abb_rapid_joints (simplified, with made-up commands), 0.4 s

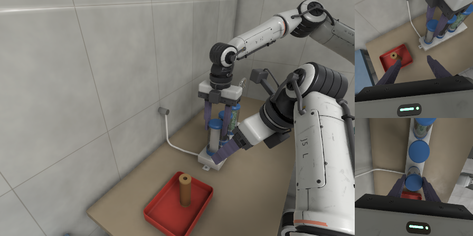R joints 119 0 -126 68 -48 73 149, 516 -5 150, 0 0 -100, -99 12 0, 54. L joints 70 51 -48 133 75 -97 -135, 431 154 206, 45 -24 -86, -47 -88 0, 90. Torso joints 298. Base. Camera 372 557 549, 40 -75 -53, -89 -46 -2
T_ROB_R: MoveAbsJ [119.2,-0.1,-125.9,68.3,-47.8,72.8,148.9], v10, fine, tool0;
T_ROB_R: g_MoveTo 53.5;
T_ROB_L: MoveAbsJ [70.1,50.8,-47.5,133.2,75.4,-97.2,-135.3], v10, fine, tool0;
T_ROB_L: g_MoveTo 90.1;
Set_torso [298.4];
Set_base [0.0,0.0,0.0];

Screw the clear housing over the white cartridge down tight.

T_ROB_R: MoveAbsJ [119.1,-0.1,-126.1,68.7,-47.9,72.4,149.2], v10, fine, tool0;
T_ROB_R: g_MoveTo 66.5;
